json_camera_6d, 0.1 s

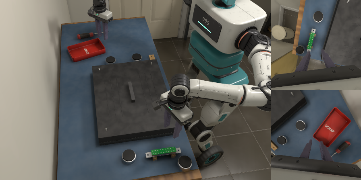R -187 -309 1499, -1 68 73, -82 -42 38, 34. L 145 159 1052, -1 68 74, -54 -62 57, 50. Base. Camera 1020, 1 -67 -74
{"right": {"position": [-0.187, -0.309, 1.499], "rotation": [-0.570, 0.600, -0.561, -0.821, -0.421, 0.385], "gripper": 0.034}, "left": {"position": [0.145, 0.159, 1.052], "rotation": [-0.844, 0.392, -0.367, -0.537, -0.623, 0.569], "gripper": 0.050}, "base": [0.000, 0.000, 0.000]}

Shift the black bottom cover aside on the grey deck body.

{"right": {"position": [-0.209, -0.340, 1.539], "rotation": [-0.704, 0.521, -0.482, -0.710, -0.523, 0.472], "gripper": 0.034}, "left": {"position": [0.116, 0.128, 1.083], "rotation": [-0.974, 0.161, -0.157, -0.225, -0.718, 0.658], "gripper": 0.050}, "base": [0.000, 0.000, 0.000]}
